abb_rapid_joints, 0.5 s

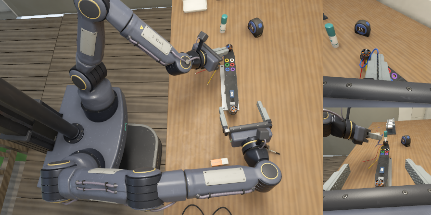R joints -9 69 -1 34 57 89 80, 621 79 182, -23 95 -23, 97 24 0, 110. L joints -19 26 -17 112 -110 48 132, 569 326 140, 69 57 -45, 67 -74 9, 1. Torso joints 422. Camera 501 -226 913, -17 37 -92, 98 12 -13
T_ROB_R: MoveAbsJ [-8.8,68.7,-0.6,34.5,57.2,89.0,80.5], vmax, fine, tool0;
T_ROB_R: g_MoveTo 110.0;
T_ROB_L: MoveAbsJ [-19.0,25.7,-17.3,111.7,-109.9,47.5,131.9], vmax, fine, tool0;
T_ROB_L: g_MoveTo 1.2;
Set_torso [421.6];

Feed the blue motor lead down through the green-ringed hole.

T_ROB_L: MoveAbsJ [-21.0,36.7,-17.0,106.0,-111.9,60.3,144.4], vmax, fine, tool0;
T_ROB_L: g_MoveTo 0.0;
